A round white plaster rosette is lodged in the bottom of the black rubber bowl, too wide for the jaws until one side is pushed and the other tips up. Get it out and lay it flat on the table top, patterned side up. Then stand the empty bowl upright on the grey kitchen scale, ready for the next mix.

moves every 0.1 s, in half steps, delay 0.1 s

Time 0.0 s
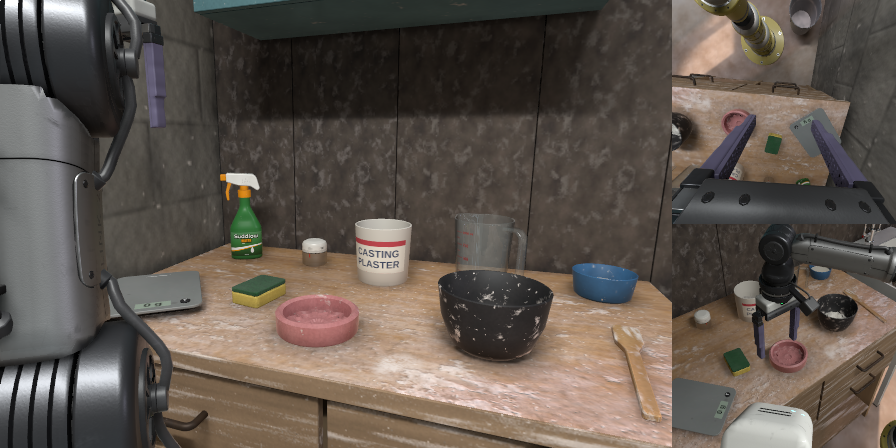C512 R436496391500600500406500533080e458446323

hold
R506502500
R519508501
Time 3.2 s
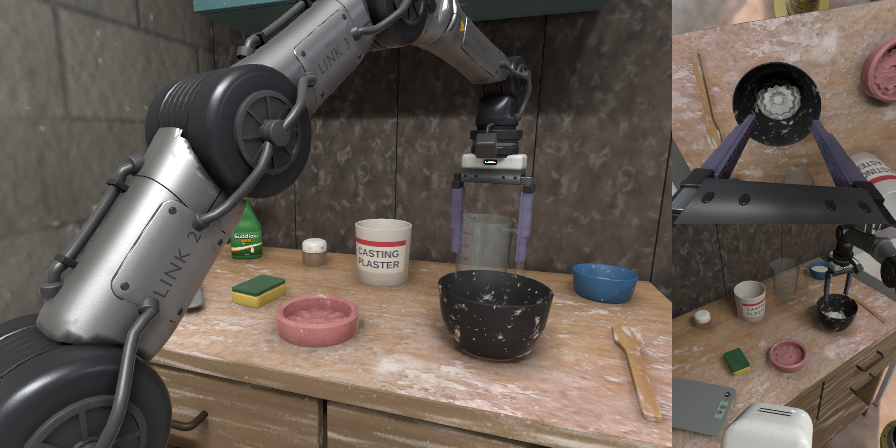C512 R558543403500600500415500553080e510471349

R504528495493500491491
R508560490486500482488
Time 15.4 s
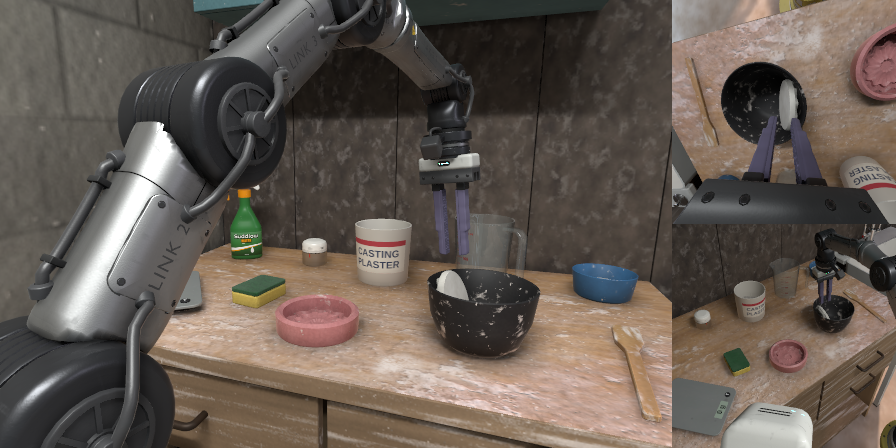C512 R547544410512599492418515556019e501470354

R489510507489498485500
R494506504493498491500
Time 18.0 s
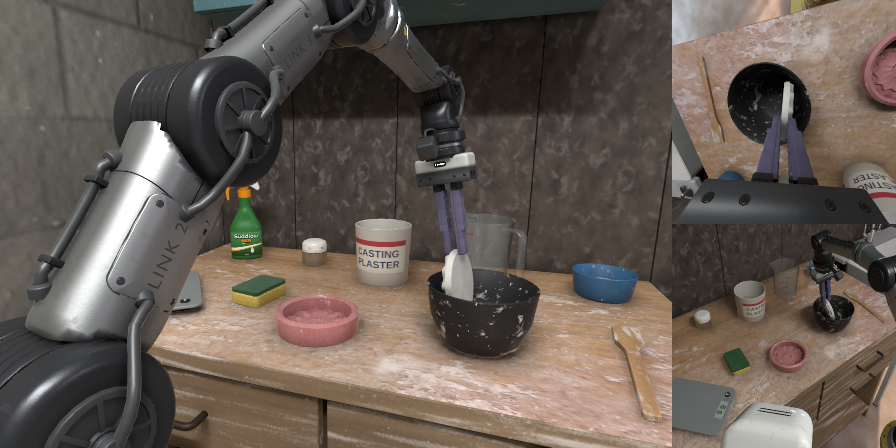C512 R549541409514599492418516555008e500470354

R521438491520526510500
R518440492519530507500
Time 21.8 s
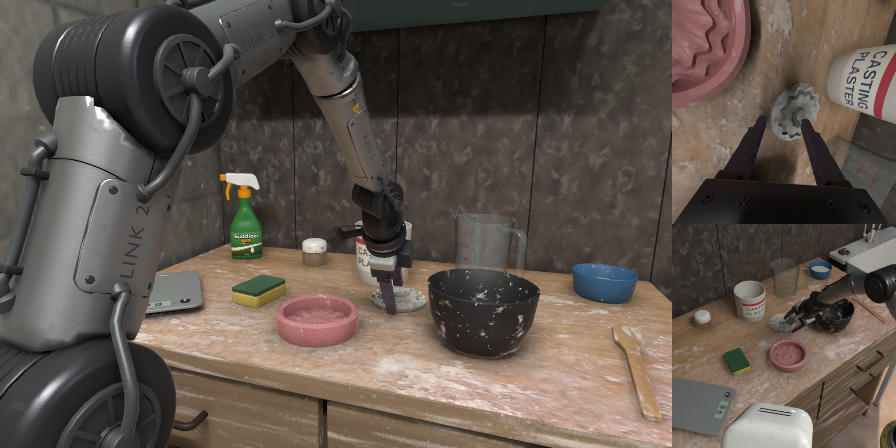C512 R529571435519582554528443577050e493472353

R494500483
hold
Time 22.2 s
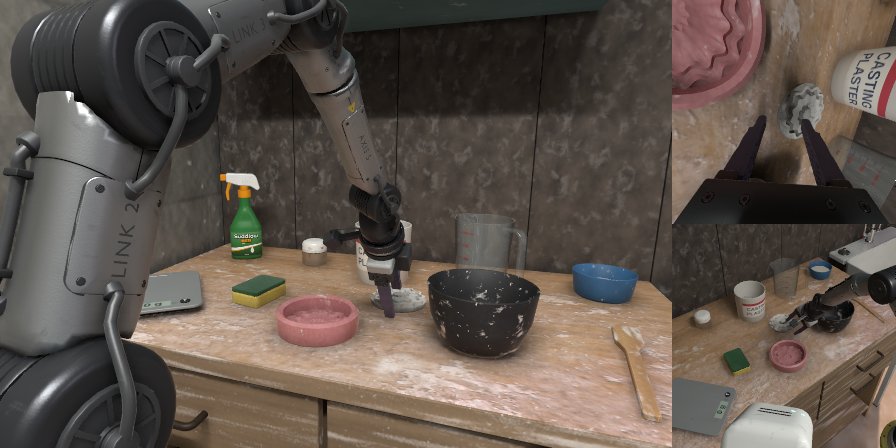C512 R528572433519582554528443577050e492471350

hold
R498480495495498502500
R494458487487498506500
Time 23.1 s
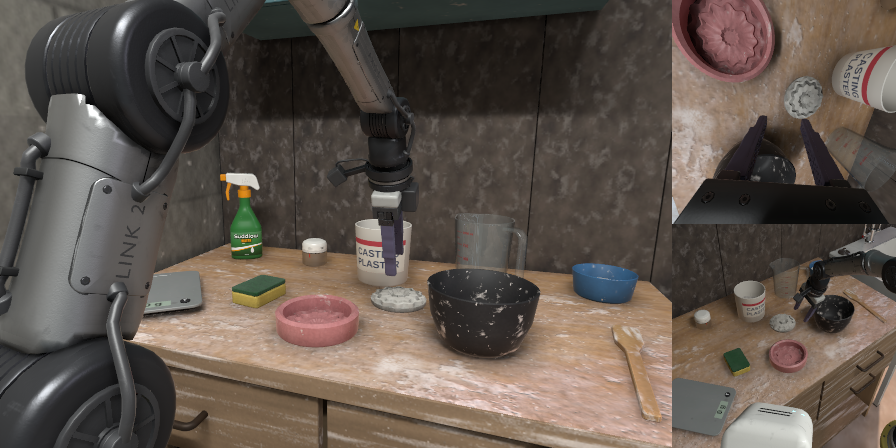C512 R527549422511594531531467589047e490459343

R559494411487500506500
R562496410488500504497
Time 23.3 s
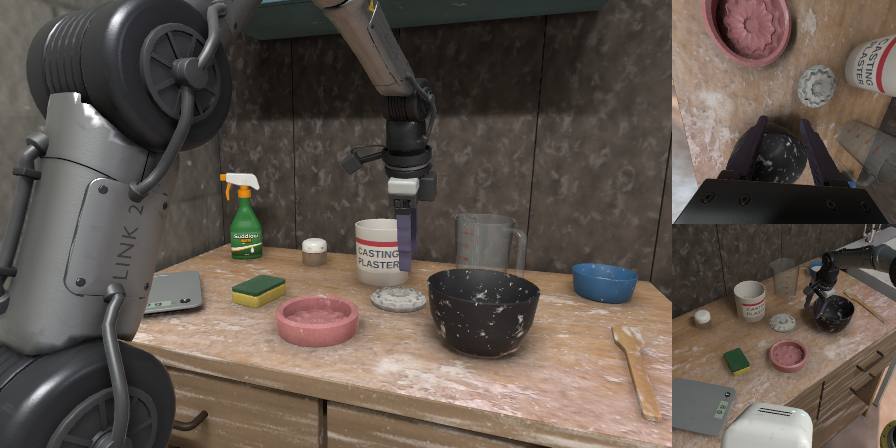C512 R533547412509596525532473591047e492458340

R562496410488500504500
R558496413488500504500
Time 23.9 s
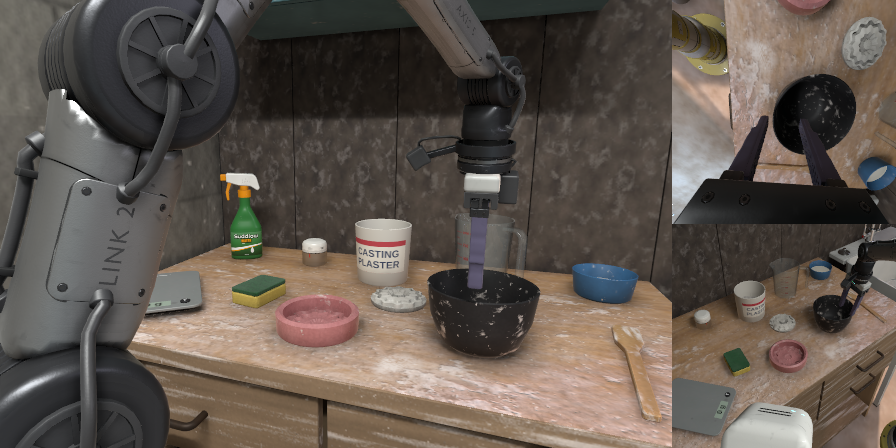C512 R550546387504599514533485593044e499456331

hold
hold
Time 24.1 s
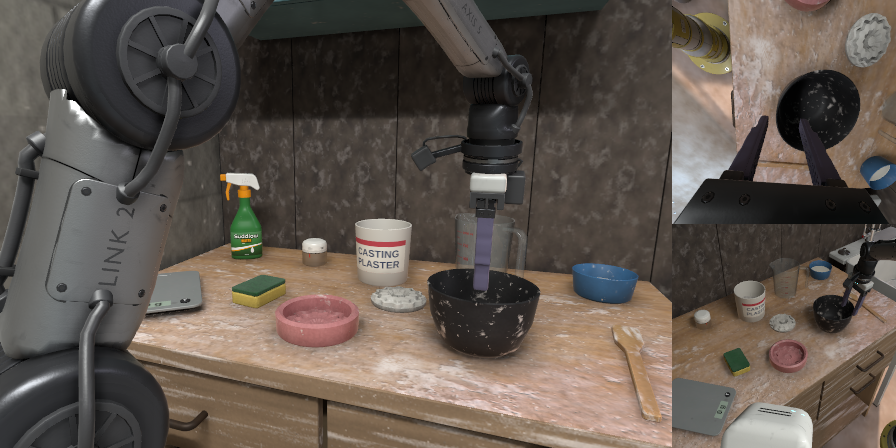C512 R551546387504599514533486593044e499456331

hold
R500514500
R501532498
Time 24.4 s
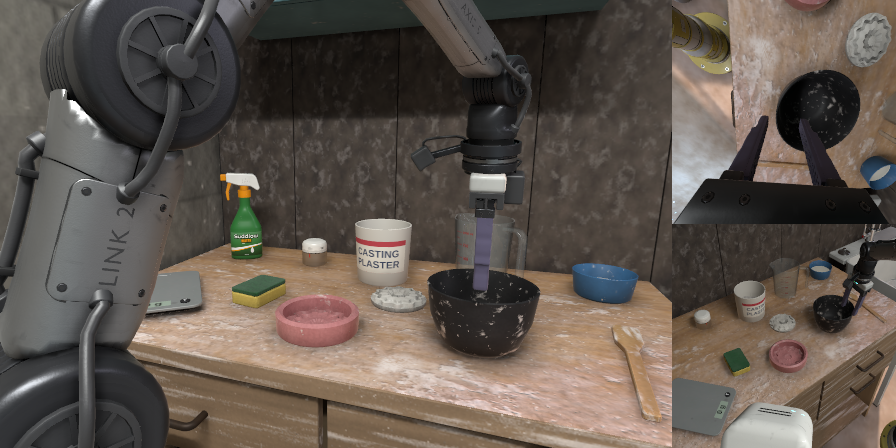C512 R551546387505599514533486593044e499456331

R499554497
R499566497
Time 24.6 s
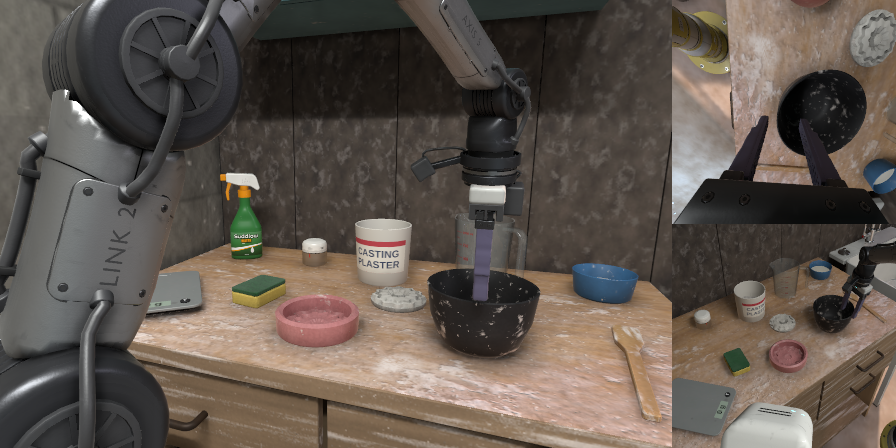C512 R551551386504599513533486593044e500457332

R499554497
R501536498
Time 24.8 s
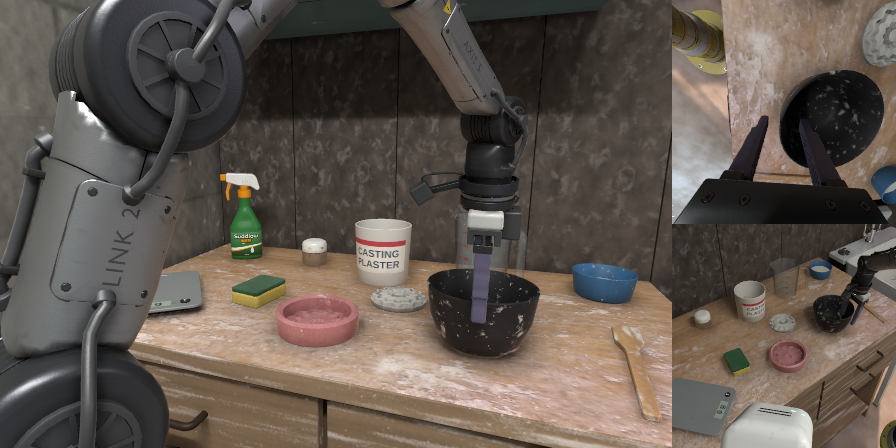C512 R551558386504599513533486593044e502459334

R500518500
hold
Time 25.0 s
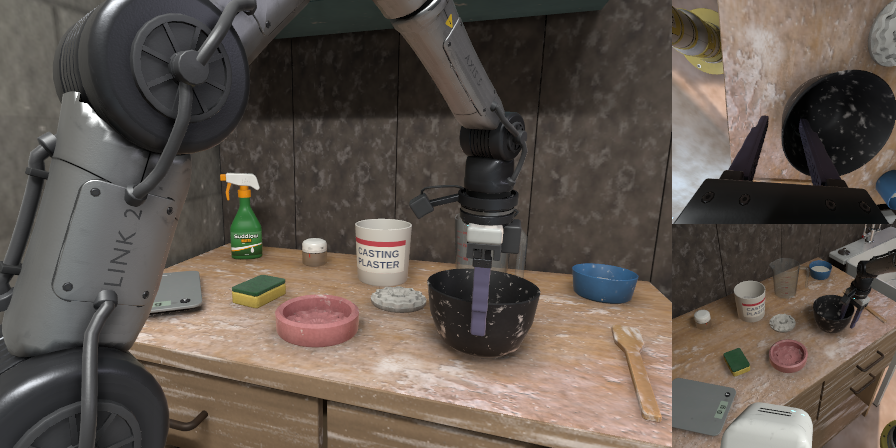C512 R551562386504599513533486593044e503461335

R500500500
R500500500500500500460
R500500500500500500460
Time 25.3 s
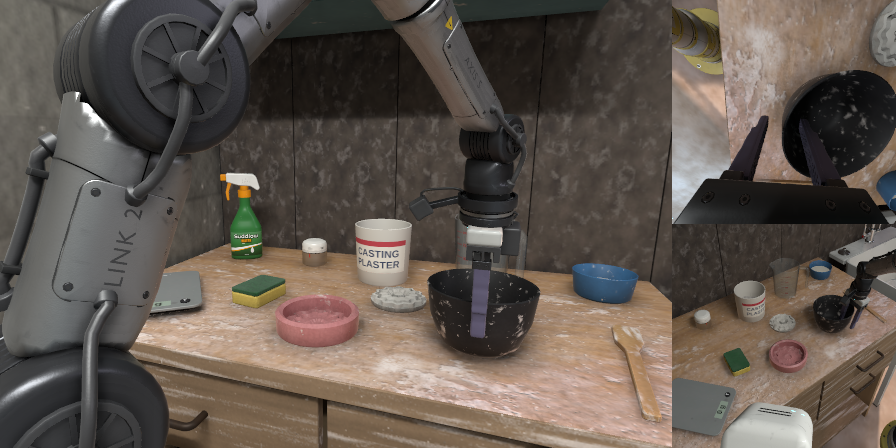C512 R551562386504599513533486593044e503461335

R500498500500500500460
R500500500500500500473
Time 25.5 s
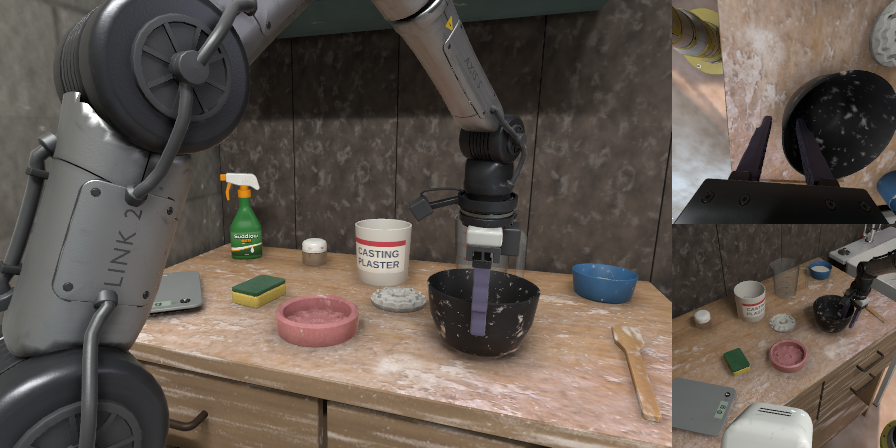C512 R551562386504599513533486593027e503461335

hold
hold
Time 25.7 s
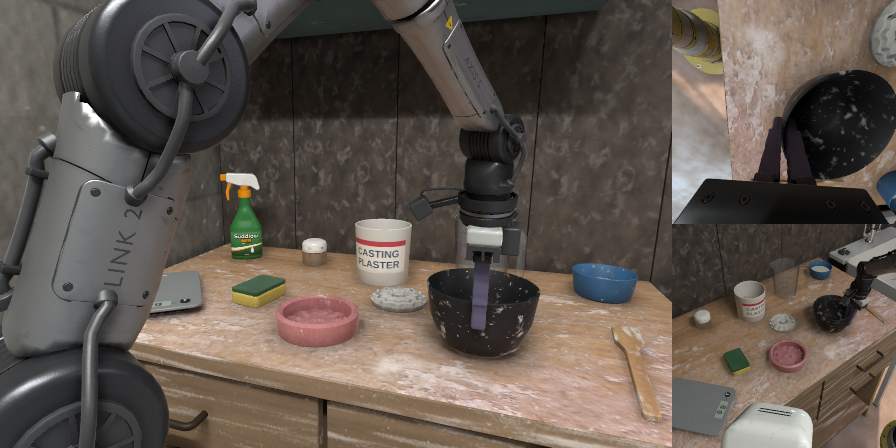C512 R551562386505599514533486593004e503461335

hold
hold
R500482500
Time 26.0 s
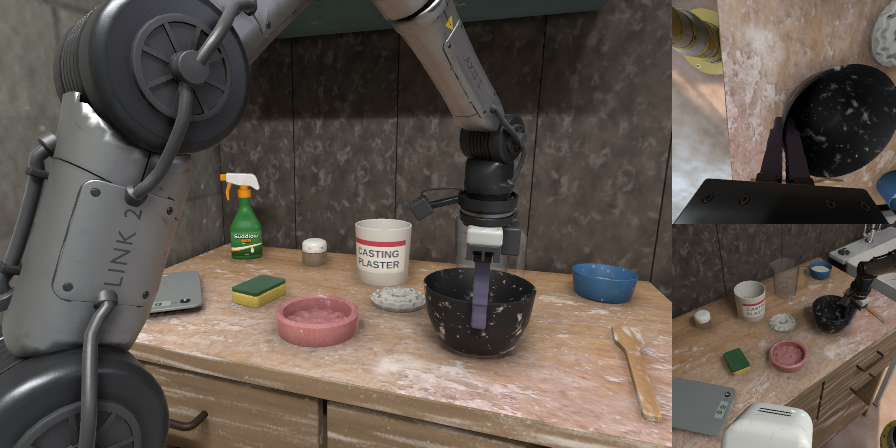C512 R551562386504599514533486593003e503461335

R500460500
R499428502
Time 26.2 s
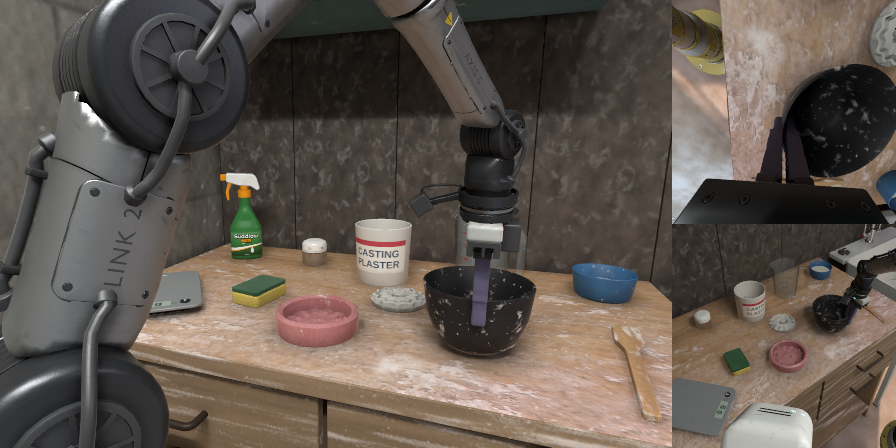C512 R551559386504599513533486593003e503460334

R492412503
R472426513500496500500
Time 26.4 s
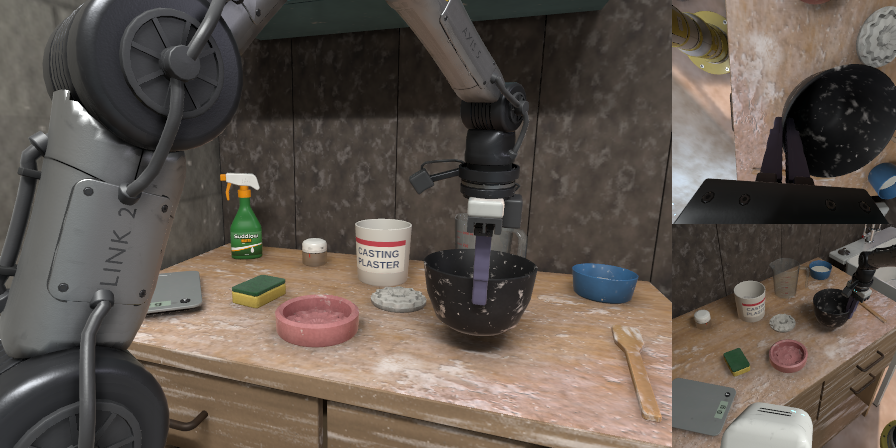C512 R550550386504599513533486593003e501458332

R445456522500492500500
R422480532500488500500
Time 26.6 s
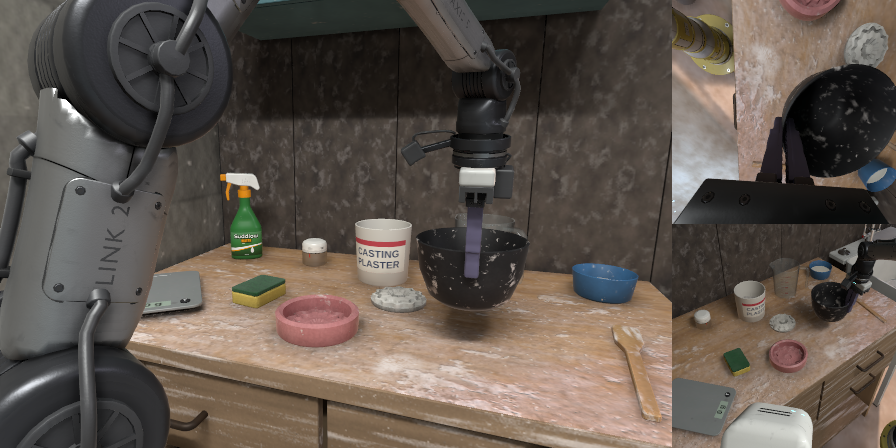C512 R546543388504599513531486594003e497455331

R408496540500486500500
R401504542502486501500
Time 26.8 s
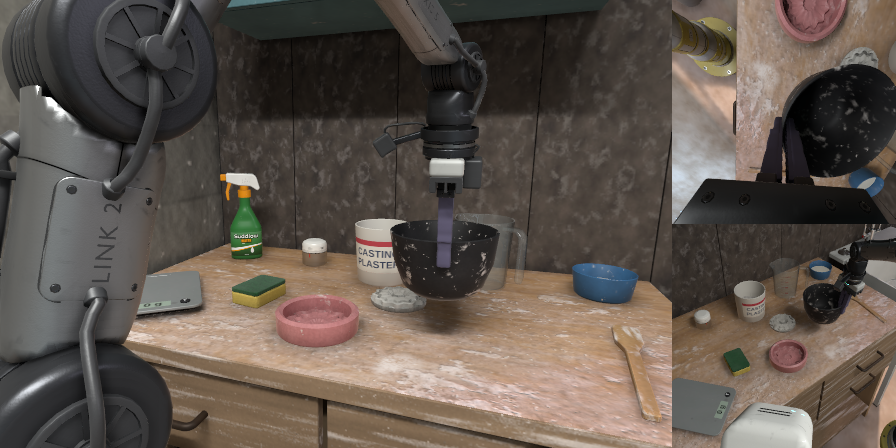C512 R536542392504599513526487596003e493453330

R399504541502486501500
R399504541502486501500
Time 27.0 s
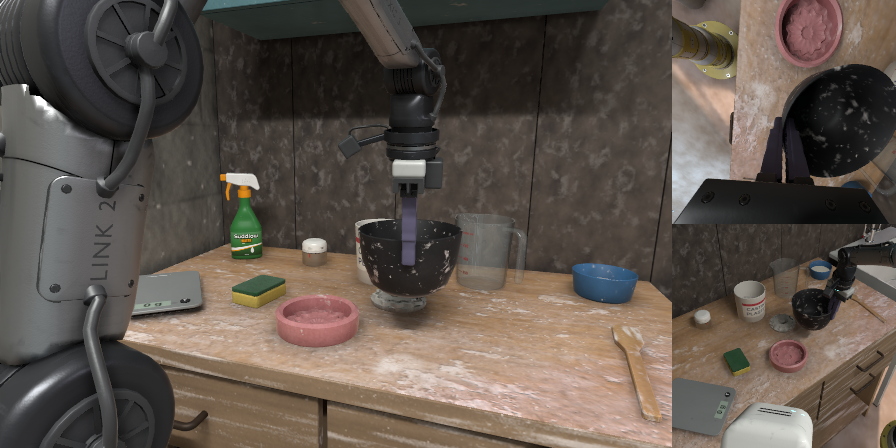C512 R525543396503599513521486597003e488452331

R401504542502484501500
R402504540499484502500
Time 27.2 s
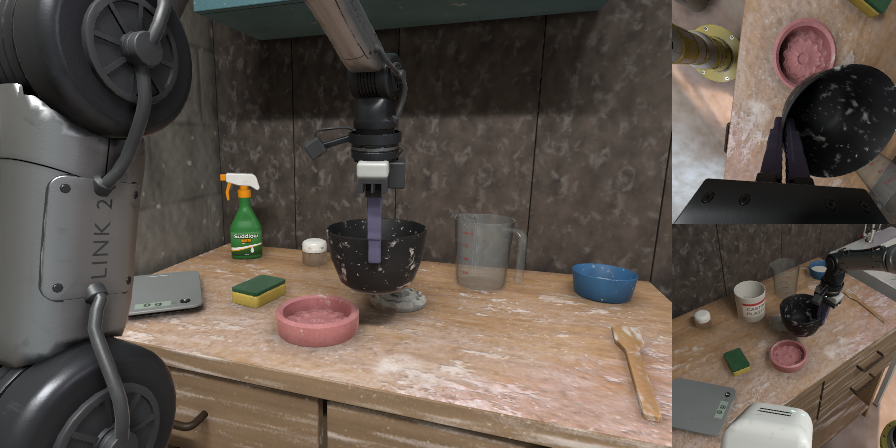C512 R514543401503599514515486598003e483452332

R402504540499486502500
R401504542502486501500
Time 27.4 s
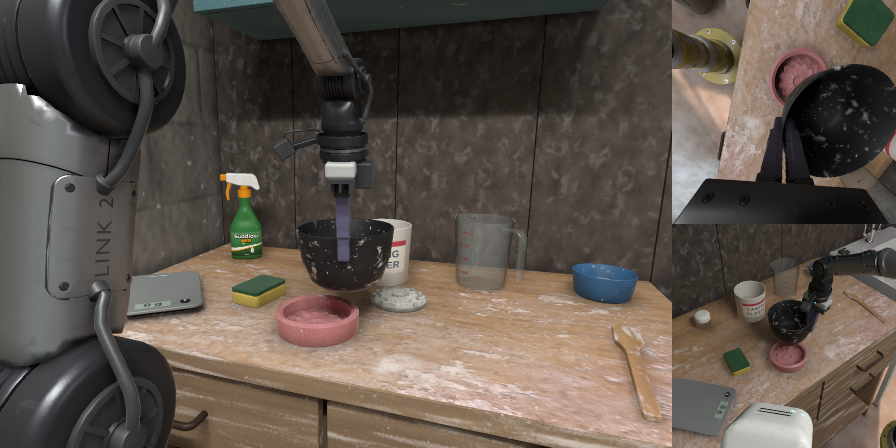C512 R503544405502599513509487599003e480452333

R401504542502486501500
R401504542502486501500
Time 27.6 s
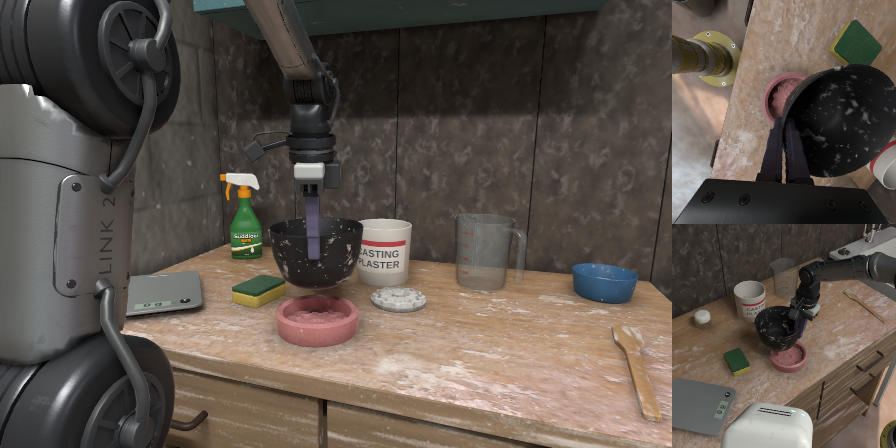C512 R491544409501599513504487599003e476452335

R402504540502486501500
R402504540501484503500
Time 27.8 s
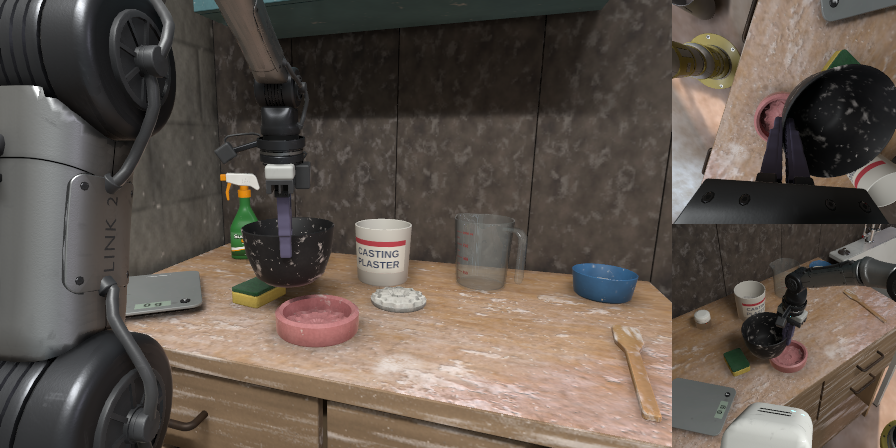C512 R480545414501599514498486599003e472453338

R401504542501484503500
R401502542502486501500
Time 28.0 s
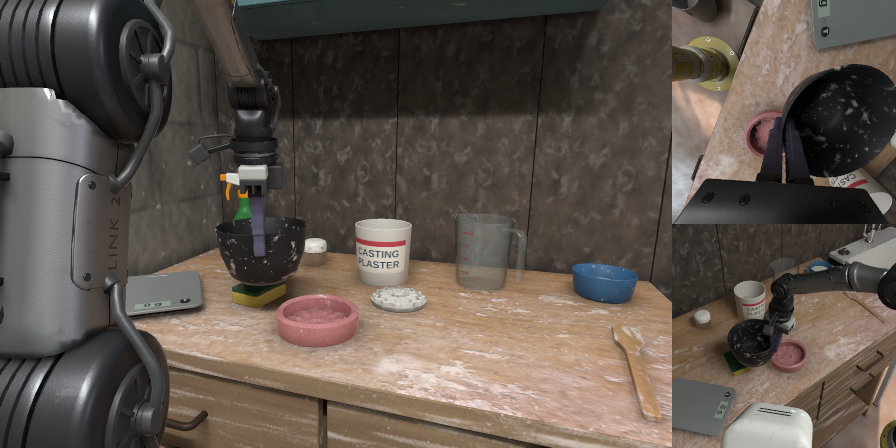C512 R469545418499599513492487599003e468455341

R401502542502486501500
R401504542502486501500
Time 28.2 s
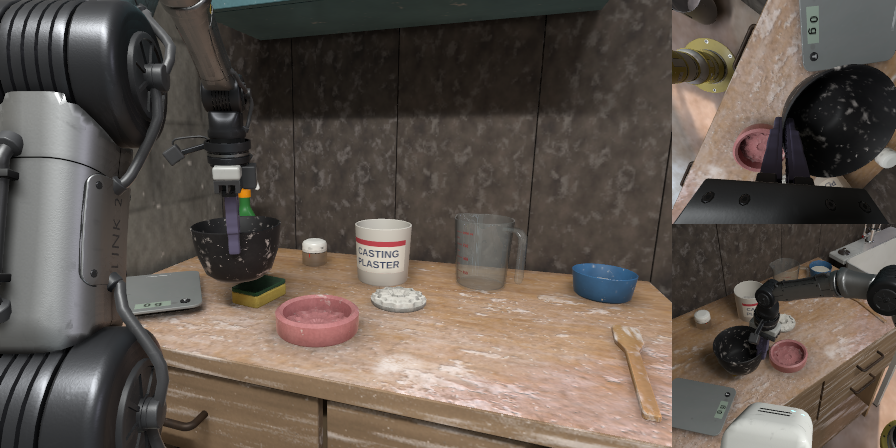C512 R458546423499599514487486598003e464457345

R402504540502486501500
R400504539499486502500
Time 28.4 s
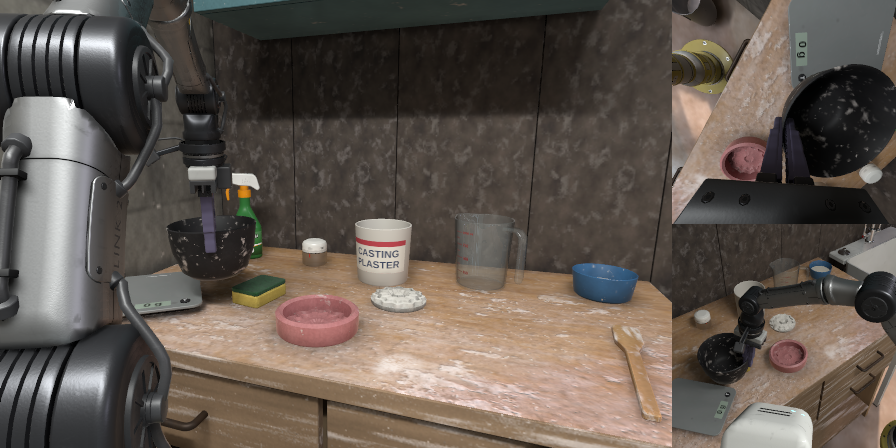C512 R446546427498599514482486597003e459459350

R399504541499484502500
R403506541502484501500
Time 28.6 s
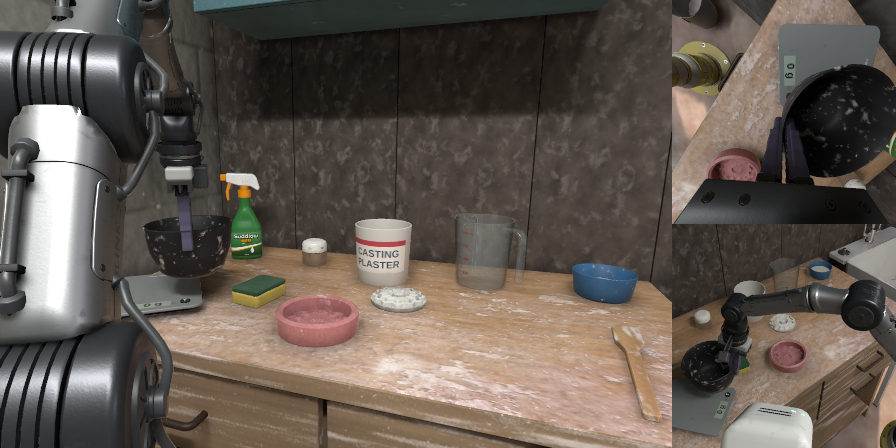C512 R435547431497599512476487596003e454463354

R410508539504488501500
R432524528502492501500
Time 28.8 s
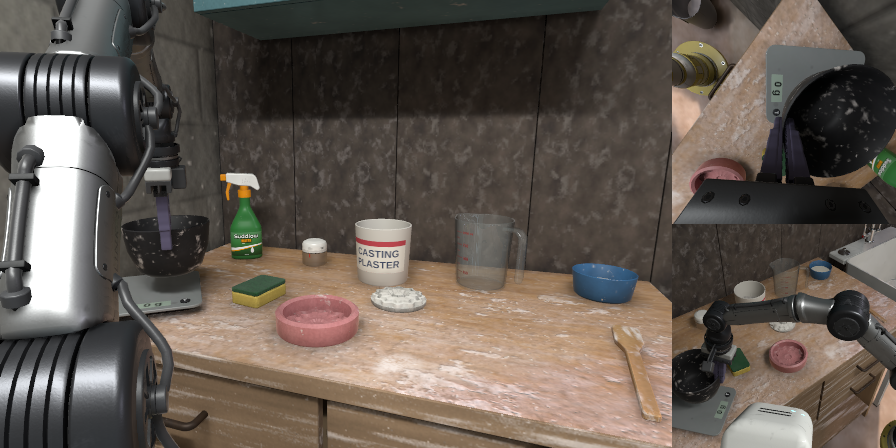C512 R424548436496599513470487595003e449467359

R459536517502494501500
R483538506
